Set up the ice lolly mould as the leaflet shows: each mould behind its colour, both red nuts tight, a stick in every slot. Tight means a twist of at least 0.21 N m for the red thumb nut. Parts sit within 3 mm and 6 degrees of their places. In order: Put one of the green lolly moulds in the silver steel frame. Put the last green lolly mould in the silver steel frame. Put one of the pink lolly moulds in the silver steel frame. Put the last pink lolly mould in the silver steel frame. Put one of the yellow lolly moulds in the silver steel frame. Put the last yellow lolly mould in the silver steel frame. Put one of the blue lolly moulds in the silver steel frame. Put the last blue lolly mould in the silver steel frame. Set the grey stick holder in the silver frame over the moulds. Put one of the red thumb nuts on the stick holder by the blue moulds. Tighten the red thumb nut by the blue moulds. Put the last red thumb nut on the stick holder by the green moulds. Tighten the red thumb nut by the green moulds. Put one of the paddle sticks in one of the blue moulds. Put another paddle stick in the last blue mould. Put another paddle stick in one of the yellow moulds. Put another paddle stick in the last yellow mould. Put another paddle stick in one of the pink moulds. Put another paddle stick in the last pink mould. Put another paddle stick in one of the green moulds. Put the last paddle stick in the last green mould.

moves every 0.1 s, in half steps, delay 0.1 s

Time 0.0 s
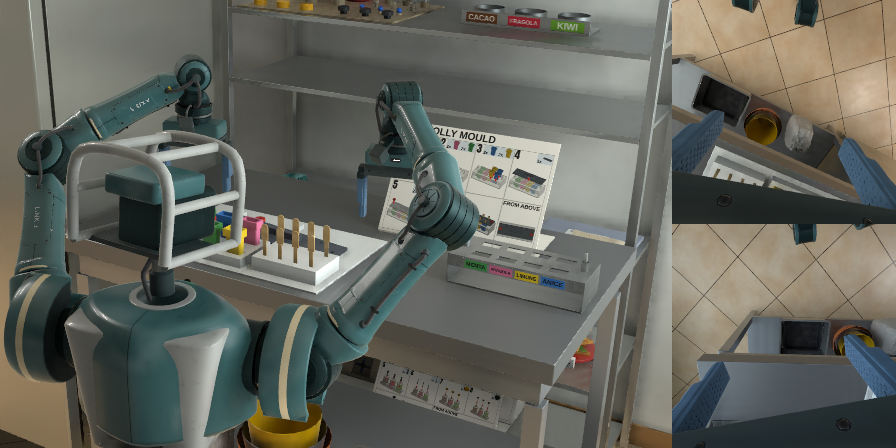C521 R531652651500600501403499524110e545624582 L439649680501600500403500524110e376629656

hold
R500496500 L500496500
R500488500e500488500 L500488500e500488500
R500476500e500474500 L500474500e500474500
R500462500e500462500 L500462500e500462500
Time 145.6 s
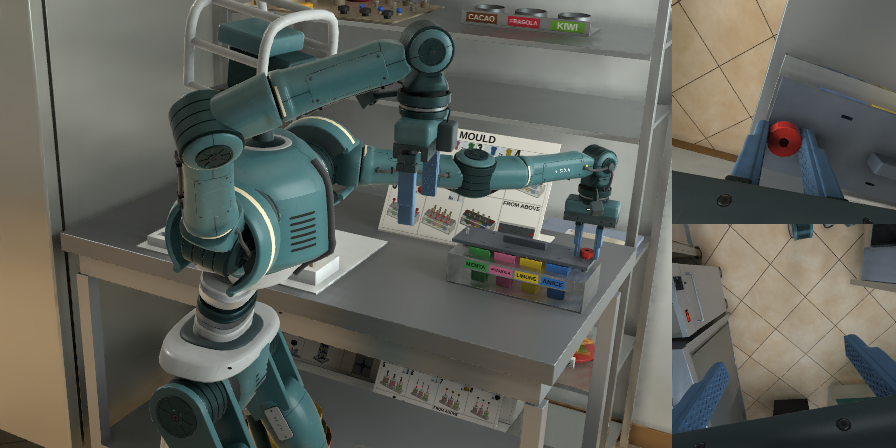C521 R532610554501600500532499595110e462583547 L643704734500600501412500548029e573648707

L500500500499536502510
hold
L500500500
L500500500500492500500
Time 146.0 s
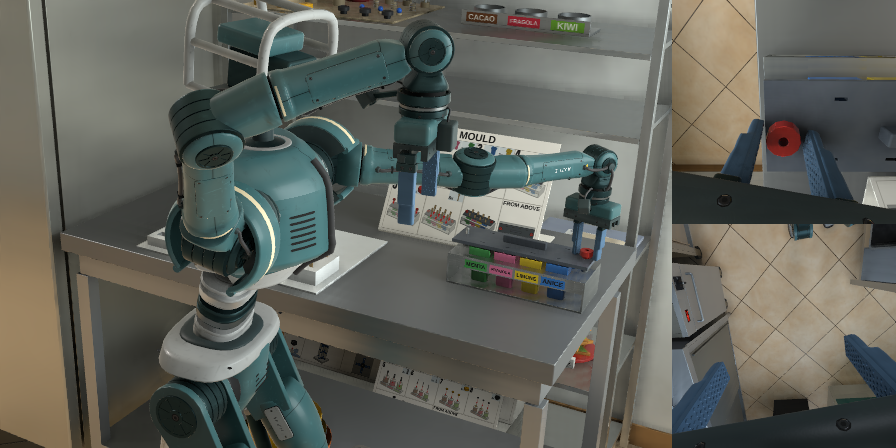C521 R532610554501600500532499595110e462583547 L643704734499600501425499567039e573647708

L500500500500454500500
L500500500501414498500
L500500500501392498500
L500500500500390500500
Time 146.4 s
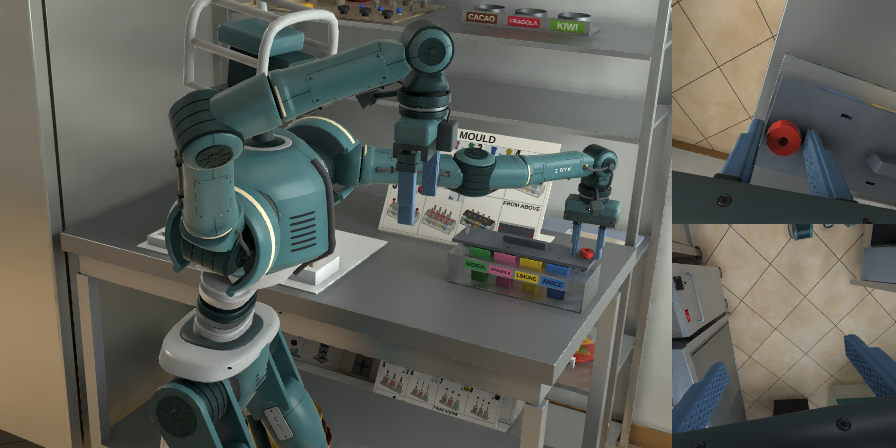C521 R532610554501600500532499595110e462583547 L643704734500600501405500531039e573647707

L500500500500388500500
L500500500500388500500
L501500498500388500500
L500500500500388500500
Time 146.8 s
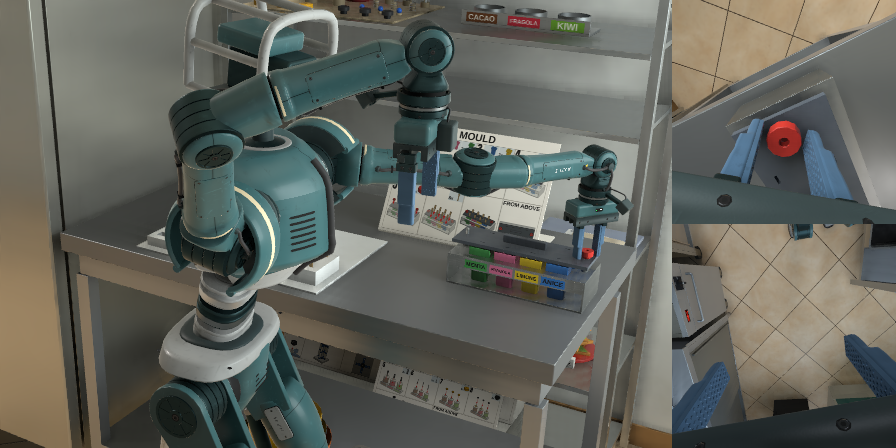C521 R532610554501600500532499595110e462583547 L643704734500600501412500453039e573647707

L500500500500388500500
L500500500500388500500
L502500501500390500500
L502500501500388500500
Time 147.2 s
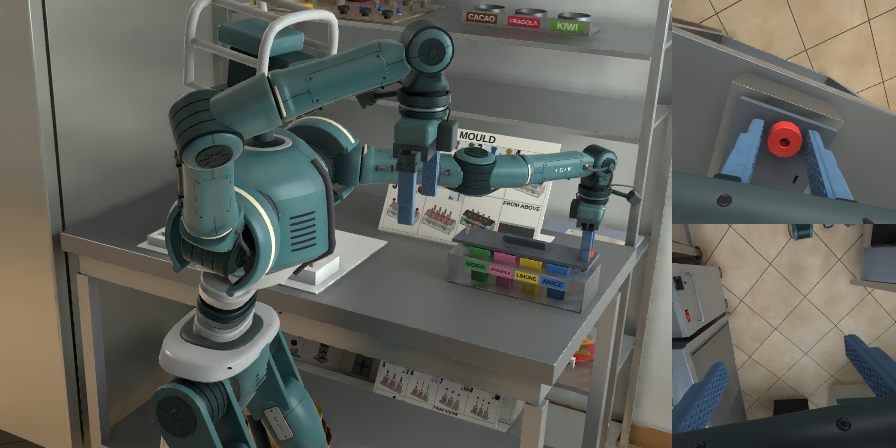C521 R532610554501600500532499595110e462583547 L643704734500600500473500404039e573647707

L500500500500388500500
L500500500502388501500
L500498500502388501500
L500498500500388500500
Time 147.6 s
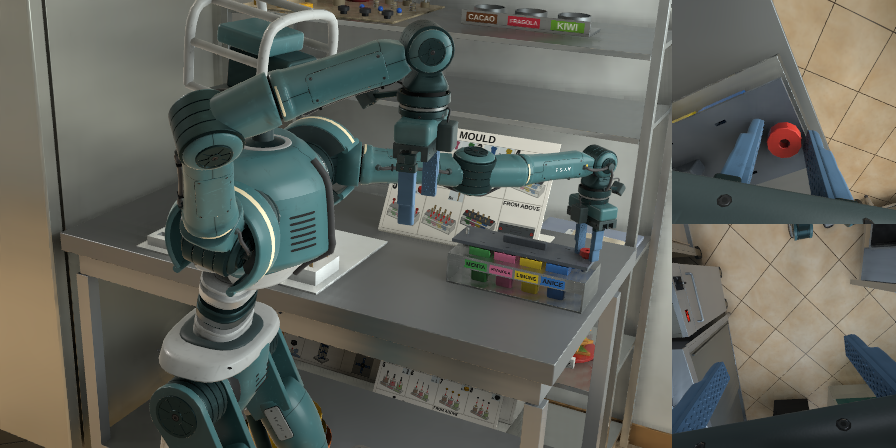C521 R532610554501600500532499595110e462583547 L643704734500600501551501414039e573647707

L500500500500388500500
L500500500500390500500
L500500500500390500500
L501500498500388500500
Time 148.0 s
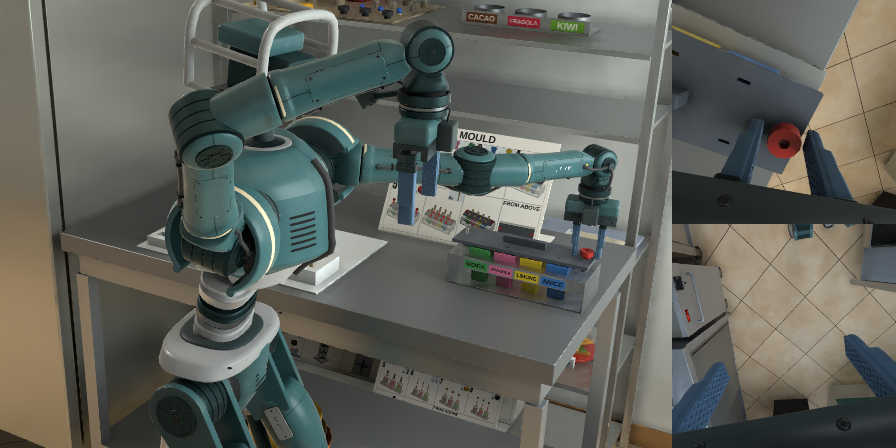C521 R532610554501600500532499595110e462583547 L643704734500600500597500476039e573646707

L500500500502388501500
L499500502502388501500
L500500500500390500500
L500500500500388500500
